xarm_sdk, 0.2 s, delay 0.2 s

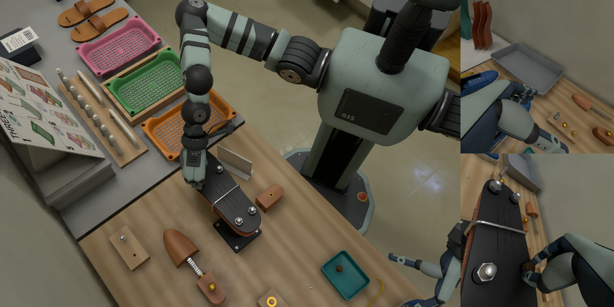R 443 -321 185, 4 0 -100, 94 35 4, 5, tips 13 26 104, 13 49 106, 6 38 53, -8 36 46. L 528 155 356, 24 -75 -61, -78 -52 33, 81, tips 13 10 103, 18 -89 104, 3 -89 105, -11 -90 102. Base. Camera 775 -75 1093, -43 -21 -88, -43 90 0
right.set_servo_cartesian([443.1, -320.8, 184.7, 177.7, 0.7, 110.4])
right.set_gripper_position(58)
right.move_thumb(13.3, 25.6, 104.0)
right.move_index(13.1, 49.3, 105.6)
right.move_middle(5.6, 38.0, 52.9)
right.move_ring(-8.3, 35.9, 46.4)
left.set_servo_cartesian([528.4, 155.0, 356.0, 151.6, -45.9, -35.0])
left.set_gripper_position(850)
left.move_thumb(12.6, 10.3, 103.3)
left.move_index(17.8, -89.0, 104.3)
left.move_middle(3.4, -89.5, 105.3)
left.move_ring(-10.6, -90.1, 102.1)
base.move(0.0, 0.0, 0.0)

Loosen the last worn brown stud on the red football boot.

right.set_servo_cartesian([441.2, -320.2, 181.8, 180.3, 0.4, 159.9])
right.set_gripper_position(0)
right.move_thumb(13.1, 37.6, 99.8)
right.move_index(16.1, 34.5, 99.5)
right.move_middle(5.5, 38.1, 52.8)
right.move_ring(-8.2, 36.0, 46.3)
left.set_servo_cartesian([529.5, 155.2, 355.3, 151.4, -45.8, -34.9])
base.move(0.1, 0.1, 0.0)
